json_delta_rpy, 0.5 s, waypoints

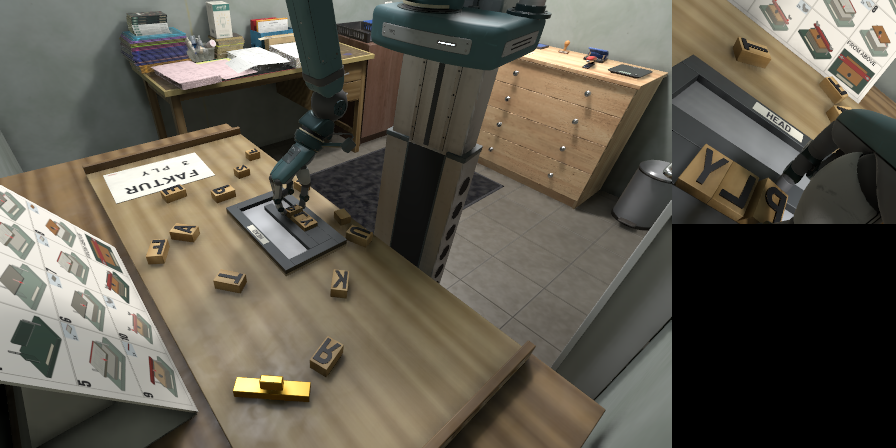R 443 -42 46, 0 8 -100, 96 -27 -2, 18, tips 15 23 125, 15 68 125, 7 44 65. Camera 894 470 534, -60 -51 -62, -67 74 4

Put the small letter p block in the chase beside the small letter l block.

{"arm": {"position": {"x": 1.2, "y": 4.4, "z": -3.2}, "rotation": {"roll": 0.6, "pitch": -0.3, "yaw": 0.0}, "grip": 0.03, "thumb": {"thumb_x": 0.7, "thumb_y": 7.5, "thumb_z": -1.2}, "index": {"index_x": 0.9, "index_y": -7.9, "index_z": -1.7}, "middle": {"middle_x": 0.0, "middle_y": 0.0, "middle_z": 0.7}}}
